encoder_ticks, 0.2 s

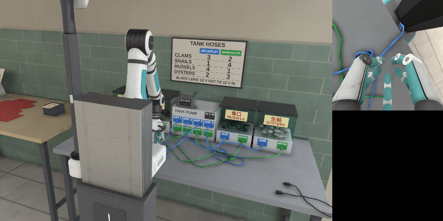R joints -6 6 141 1 46 -84, 330 33 92, -22 -1 -97, 0 100 -2, 33, tips 0 -25 147, 24 -8 147, 14 20 147, -15 20 147, -23 -7 147. Torso joints 619. Base. Camera -838 -469 751, 88 32 -34, 35 -94 2
1977,2111,3654,2057,2573,1091,33,0,-25,147,24,-8,147,14,20,147,-15,20,147,-23,-7,147,619,0,0,2048

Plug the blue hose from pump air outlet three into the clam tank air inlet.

1981,2117,3658,2057,2563,1082,33,0,-25,147,24,-8,147,15,20,147,-15,20,147,-23,-8,147,619,0,0,2048
